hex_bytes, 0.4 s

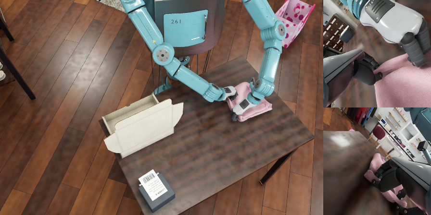R 313 1316 838, 14 99 7, 88 -16 45, 3, tips 16 42 121, 20 60 123, 4 61 123. L 356 1317 742, 9 99 6, 85 -11 51, 5, tips 15 -41 120, 20 -59 123, 4 -61 123. Base. Camera 1334, -2 86 52, 100 2 0

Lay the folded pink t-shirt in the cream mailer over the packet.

8068377FF800800800FFF7F98237F58037E07F47FF7D07FA7FE838807800800800FFF7FE7D17F28058327F17FF82B7FF800800800
